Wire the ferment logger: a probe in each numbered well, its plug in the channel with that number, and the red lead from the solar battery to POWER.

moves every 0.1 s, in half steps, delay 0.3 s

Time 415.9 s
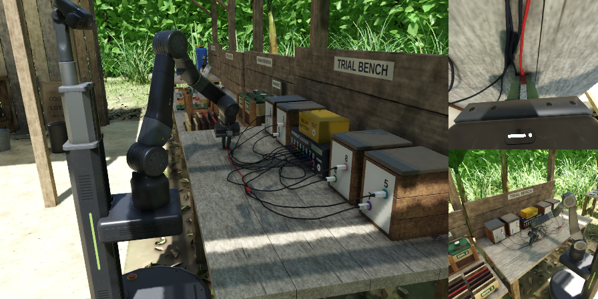C518 R497626654492590542402500482012e448505592

R500476493
R502456487
R507438480500504500500
R522428459500516500500
R541428439498528501500
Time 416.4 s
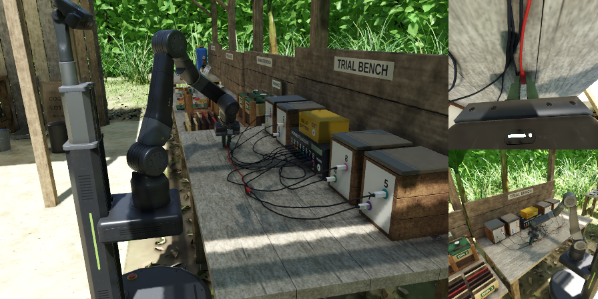C518 R497623653492590542402500482012e447505590

R561442418498542501500
R574458408500554500500
R580466403500558500500
R581468400499558498500
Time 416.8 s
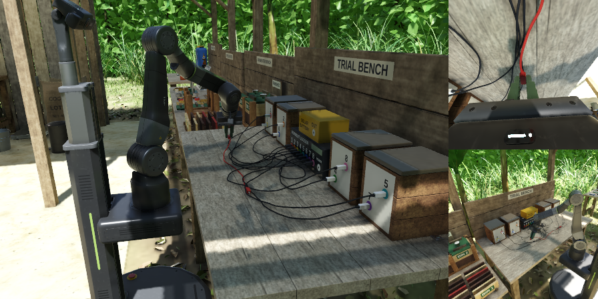C518 R502609645497591542400500493012e440501580

R581468400499558498500
R581468400499560498500
R582468399499560498500
R581468400500558500500
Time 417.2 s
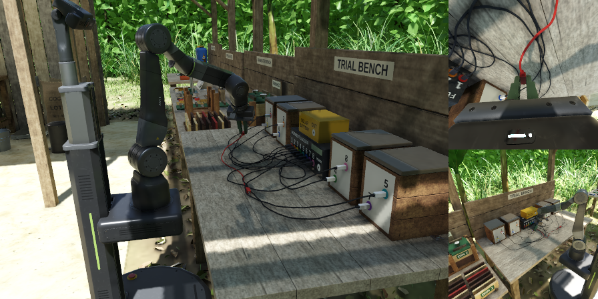C518 R519601624514590540406499534012e436500572

R580468398500558500500
R580468398499560498500
R581470400499558498500
R578472404499556498500
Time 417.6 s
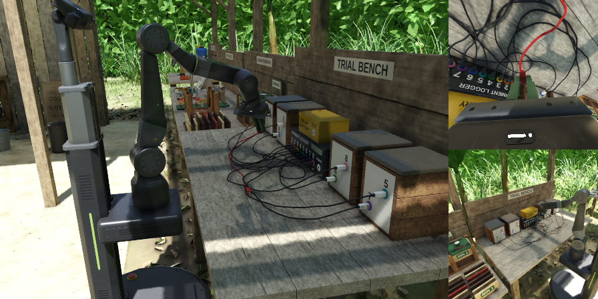C518 R537594603530590531429499571012e437500570

R575480422497548499500
R571492443497536499500
R563506470499520498500
R552514490501510497500
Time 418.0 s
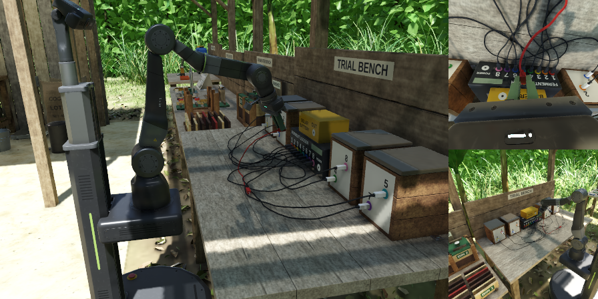C518 R554587581540590515466499594012e444501569

R543514503
R538514506
R531508505
R521504504
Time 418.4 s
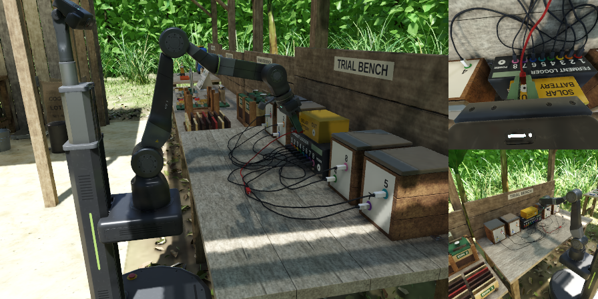C518 R568587573542590507484500599012e455504570

R514500504
R511498503
R510500501
hold
